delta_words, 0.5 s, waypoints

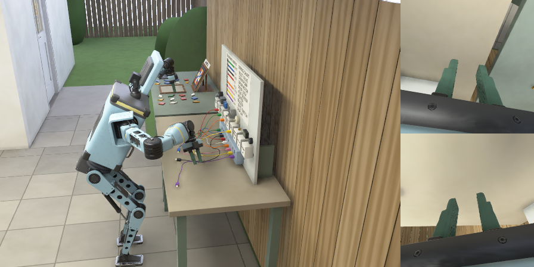R -13 1071 2007, 31 87 -39, 79 -1 61, 30. L -193 908 2843, 20 98 3, -14 0 99, 30. Base. Camera 1160, 0 41 91, 100 0 0

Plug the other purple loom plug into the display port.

R left 107 down 4 near 72 cw 35 L right 0 B500500500
